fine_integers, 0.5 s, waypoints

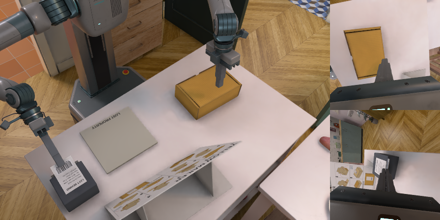R 624 -597 97, 76 -8 -64, -64 7 -77, 0. L 787 33 161, 13 -1 -99, 98 -14 14, 0. Base. Camera 1186 -677 1021, -42 43 -80, 69 72 3
62434,-59713,9739,-16243,18032,-8398,27,78744,3301,16095,22974,19900,1414,0,0,0,0

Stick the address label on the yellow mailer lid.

64676,-59481,15772,-16254,18035,-8390,1,78754,3311,16099,22977,19907,1425,0,-10,-3,0
